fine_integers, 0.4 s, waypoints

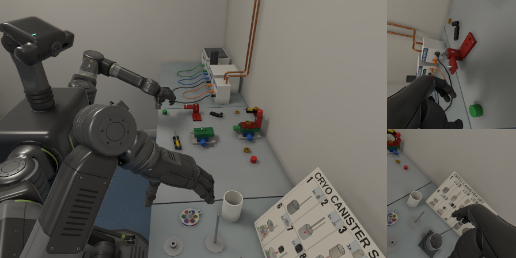R 380 -306 358, 0 0 -100, 98 20 0, 96, tips 15 -12 123, 21 106 124, 4 106 125, -13 107 122, -28 104 102. L 324 589 85, -18 56 -81, -95 -31 0, 42, tips 15 -19 124, 24 -75 126, 6 -76 125, -10 -40 66, -22 -39 60. Base. Camera 382 -626 746, 7 82 -57, 100 -8 2
38004,-30596,35827,-19842,-24340,-24,9600,1495,-1204,12306,2111,10566,12424,395,10633,12532,-1254,10669,12162,-2814,10436,10223,32428,58942,8479,-21706,15706,7089,4165,1456,-1866,12404,2409,-7504,12552,592,-7558,12530,-992,-3998,6594,-2156,-3881,5955,0,0,0

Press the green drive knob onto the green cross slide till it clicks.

38066,-30555,35817,-19841,-24338,-9,9600,1492,-1200,12307,2113,10562,12425,393,10631,12533,-1256,10666,12164,-2815,10434,10224,31290,60991,5380,-22060,15659,6841,4185,1466,-1843,12405,2406,-7509,12550,589,-7563,12526,-1000,-4001,6541,-2133,-3877,5962,-1,5,0
